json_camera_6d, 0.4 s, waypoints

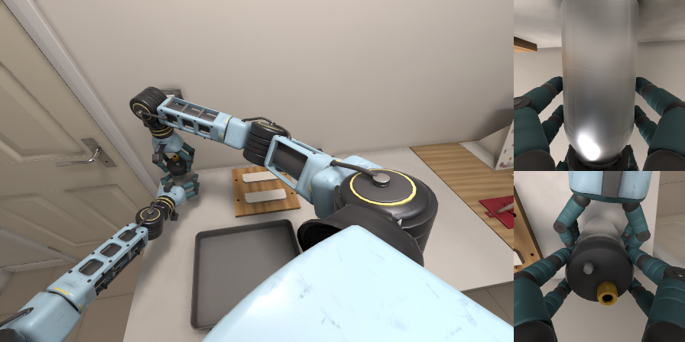R -266 -22 635, 0 65 76, -100 2 -2, 58, tips 19 -36 131, 19 37 131, -19 37 131, -19 -36 131. L -267 33 692, 8 -48 87, -100 -7 6, 71, tips 19 43 131, 19 -44 131, -19 -43 131, -19 43 131. Base. Head -47 49. Camera 643, 0 -65 -76
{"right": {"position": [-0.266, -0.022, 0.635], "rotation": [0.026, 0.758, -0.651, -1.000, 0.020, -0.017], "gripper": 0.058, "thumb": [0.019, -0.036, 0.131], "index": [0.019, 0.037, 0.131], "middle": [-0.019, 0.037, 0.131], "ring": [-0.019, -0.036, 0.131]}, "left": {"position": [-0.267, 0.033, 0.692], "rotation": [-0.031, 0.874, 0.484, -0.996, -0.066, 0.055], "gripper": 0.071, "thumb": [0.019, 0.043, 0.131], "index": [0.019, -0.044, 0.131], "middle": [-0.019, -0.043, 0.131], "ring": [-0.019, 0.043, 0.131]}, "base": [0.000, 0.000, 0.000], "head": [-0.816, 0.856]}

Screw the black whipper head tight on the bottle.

{"right": {"position": [-0.266, -0.022, 0.635], "rotation": [0.071, 0.756, -0.651, -0.998, 0.053, -0.047], "gripper": 0.060, "thumb": [0.019, -0.039, 0.131], "index": [0.019, 0.040, 0.131], "middle": [-0.019, 0.039, 0.131], "ring": [-0.019, -0.039, 0.131]}, "left": {"position": [-0.267, 0.035, 0.693], "rotation": [-0.030, 0.875, 0.483, -0.996, -0.064, 0.055], "gripper": 0.056, "thumb": [0.019, 0.027, 0.130], "index": [0.018, -0.019, 0.128], "middle": [-0.020, -0.018, 0.128], "ring": [-0.020, 0.018, 0.128]}, "base": [0.000, 0.000, 0.001], "head": [-0.816, 0.856]}
